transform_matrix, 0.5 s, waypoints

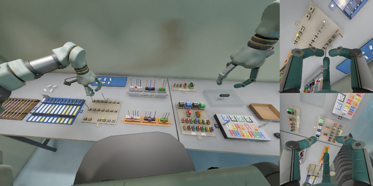R 395 -426 289, 0 0 -100, -93 36 0, 58, tips 0 -37 146, 32 19 147, -32 18 147. L 524 234 140, -1 -1 -100, 53 85 -1, 14, tips 0 15 133, 13 -8 133, -13 -7 132. Base. Camera 104 -8 572, 67 -6 -74, -9 -100 0
right matrix: -0.365 -0.931 -0.002 0.395 -0.931 0.365 -0.004 -0.426 0.004 0.001 -1.000 0.289; gripper: 0.058; thumb: 0.000 -0.037 0.146; index: 0.032 0.019 0.147; middle: -0.032 0.018 0.147
left matrix: -0.850 0.526 -0.010 0.524 0.526 0.850 -0.009 0.234 0.004 -0.013 -1.000 0.140; gripper: 0.014; thumb: 0.000 0.015 0.133; index: 0.013 -0.008 0.133; middle: -0.013 -0.007 0.132
base: 0.000 0.000 0.000

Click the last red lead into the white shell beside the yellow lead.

right matrix: -0.365 -0.931 -0.001 0.395 -0.931 0.365 0.004 -0.427 -0.004 0.002 -1.000 0.288; gripper: 0.057; middle: -0.030 0.017 0.146
left matrix: -0.852 0.523 0.000 0.557 0.523 0.852 0.001 0.287 0.000 0.001 -1.000 0.122; thumb: 0.000 0.015 0.132; middle: -0.012 -0.006 0.132
